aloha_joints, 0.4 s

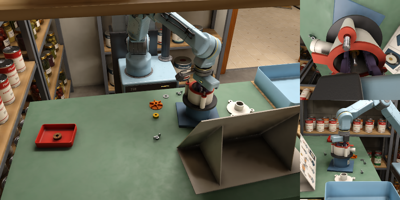R joints 9 38 45 84 -53 83 -95, 589 168 114, 0 -1 -100, 94 35 -1, 28. Torso joints 423. Base. Camera 1390 -173 721, -78 14 -61, 17 98 1
[0.163, 0.670, 0.793, 1.457, -0.918, 1.455, -1.657, 0.40, 0.423, 0.000, 0.000, 0.000]

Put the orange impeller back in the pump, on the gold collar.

[0.184, 0.593, 0.801, 1.398, -0.907, 1.591, -1.782, 0.40, 0.423, 0.000, 0.000, 0.000]
